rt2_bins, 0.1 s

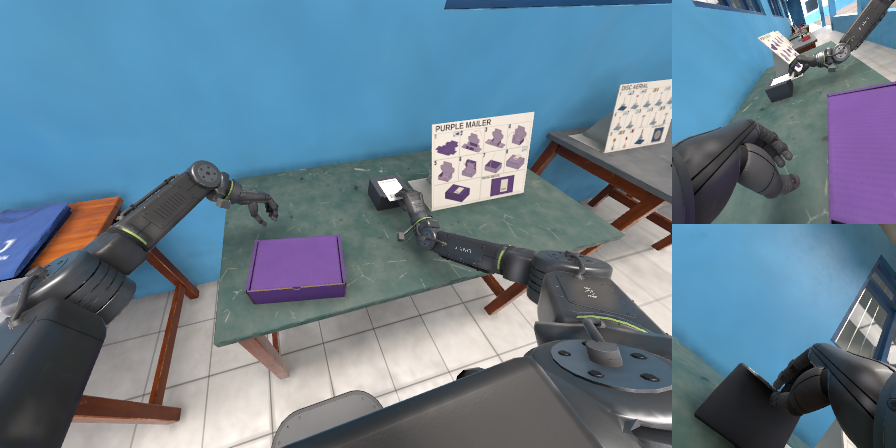R 643 -397 857, 86 -3 -51, 51 -1 86, 3, tips 13 31 105, 18 47 106, 3 47 106, -10 45 103, -24 44 92. L 616 43 898, -23 -15 -96, -44 90 -4, 18, tips 12 -24 105, 18 -55 105, 3 -54 105, -11 -55 102, -23 -56 92. Base. Camera 130 -23 1373, 65 -18 -74, -27 -96 0

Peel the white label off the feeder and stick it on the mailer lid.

0 128 128 128 128 128 128 253 128 129 128 128 128 128 128 128 128 128 128 128 128 128 128 128 128 128 128 128 128 198 128 128 128 128 128 128 128 128 128 128 128 128 128 128 128 128 128 128
